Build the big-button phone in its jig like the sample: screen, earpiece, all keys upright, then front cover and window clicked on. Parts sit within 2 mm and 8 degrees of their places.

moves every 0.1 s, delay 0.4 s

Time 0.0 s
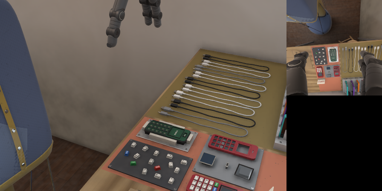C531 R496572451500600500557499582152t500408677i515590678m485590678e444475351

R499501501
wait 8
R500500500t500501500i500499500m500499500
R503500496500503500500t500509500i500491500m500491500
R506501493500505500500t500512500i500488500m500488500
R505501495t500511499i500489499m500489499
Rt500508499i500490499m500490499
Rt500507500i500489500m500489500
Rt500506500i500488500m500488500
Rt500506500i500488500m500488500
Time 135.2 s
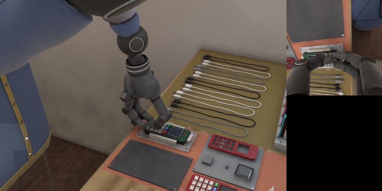C531 R507639438519598502422514561000t500488659i515511661m485509659e490513337

hold
Rm500501500
Rm500501500
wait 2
R499496501
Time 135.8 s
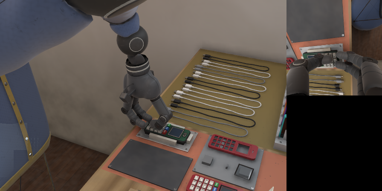C531 R507639438519598502422514561008t500484659i515514660m485514660e490513337

R500493501500501500500t500496500i500504500m500504500
R508493498500506500500t500488500i500513500m500513500
R517495495500512502500t500480501i500520501m500521501
R529497491500521503500t500483503i500518503m500518503
R538499488500527503500t500489502e504507499
R545500486501532504500e504507501
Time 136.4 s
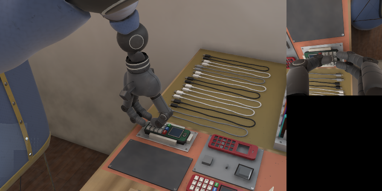C531 R507637438519598502423514562012t500482659i515516660m485516660e489512336

R550500484501536504500e499497506
R552500483502537504500e501499506
R552500484502537503500e506509501
R553501483503537503500e510517499
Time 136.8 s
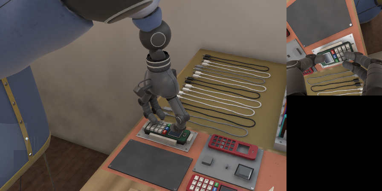C531 R520636433514599497445510583049t500463661i515535663m485535663e490514336

R551501483503536502500e505508503
R544503485503531501500e504506502
R536505488503526500500e506511499
R525509491502519500500e507515496
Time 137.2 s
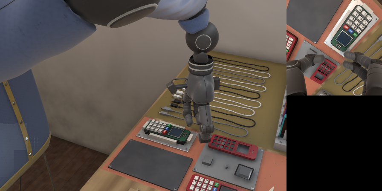C531 R542635426505600495496505600051t500462661i515536663m485536663e492516337

R516510494501512500500
hold
R501502500500501499500
R499500501
